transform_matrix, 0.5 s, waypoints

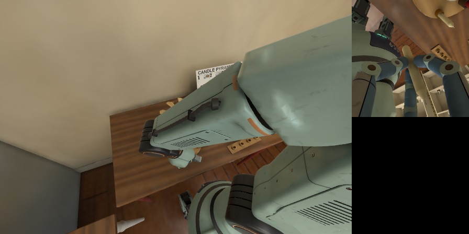R 173 77 219, -4 -43 -90, 36 -85 39, 9, tips 0 -11 146, 13 7 146, -10 6 145. Base. Camera 40 185 725, 55 -19 -81, -33 -94 0
matrix: 0.932 0.360 -0.038 0.173 0.311 -0.850 -0.426 0.077 -0.186 0.385 -0.904 0.219; gripper: 0.009; thumb: 0.000 -0.011 0.146; index: 0.013 0.007 0.146; middle: -0.010 0.006 0.145
base: 0.000 0.000 0.000

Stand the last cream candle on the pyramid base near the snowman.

matrix: 0.808 0.579 0.110 0.240 0.562 -0.699 -0.443 0.112 -0.180 0.420 -0.890 0.128; gripper: 0.000; thumb: 0.001 0.000 0.140; index: -0.005 -0.005 0.134; middle: 0.005 0.001 0.137
